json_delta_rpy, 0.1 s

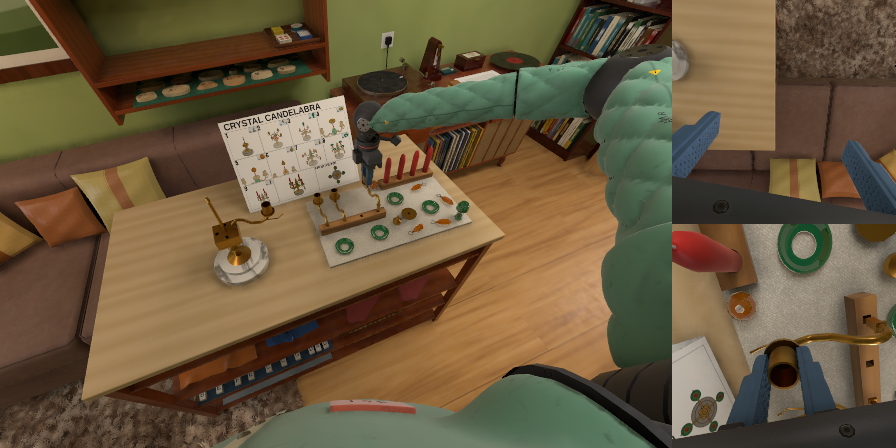R 800 -259 99, -6 -1 -100, -98 -17 6, 24. L 539 597 556, 0 0 -100, 0 100 0, 110. Base. Head -9 50. Camera 138 -67 706, 63 -8 -78, -16 -99 -3

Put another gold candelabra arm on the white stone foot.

{"right": {"position": {"x": -1.2, "y": 1.3, "z": 10.4}, "rotation": {"roll": 0.2, "pitch": 0.2, "yaw": 1.5}, "grip": 0.00}, "left": {"position": {"x": -0.4, "y": 0.1, "z": 0.2}}}
